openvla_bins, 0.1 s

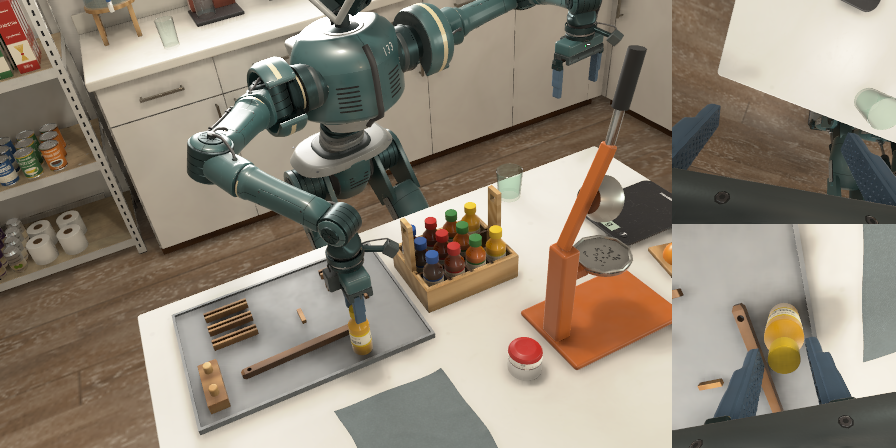R 38 165 1178, 15 78 60, 36 53 -77, 39. L 584 -341 1482, 15 78 61, -85 41 -32, 110. Base. Camera 1720, -15 -78 -61

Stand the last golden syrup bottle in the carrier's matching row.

128 128 128 128 128 128 0 128 128 128 128 128 128 255 128 128 128
